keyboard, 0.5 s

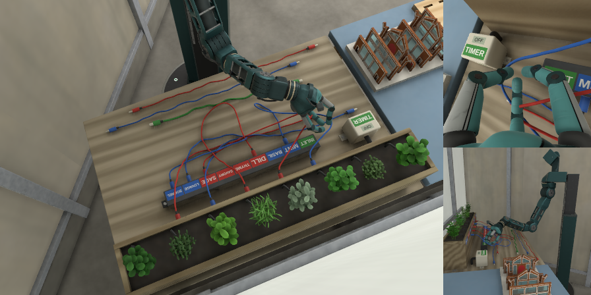R 284 967 456, 61 69 -38, -79 58 -20, 12, tips 0 -15 152, 15 9 152, -9 5 150. Base. Camera 1057, -4 93 37, 100 4 0

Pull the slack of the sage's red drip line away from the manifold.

> d44 f28 w55 i21 q10 l4 z6 thumb 0 -1 0 middle -1 0 1 B -1 0 0.3
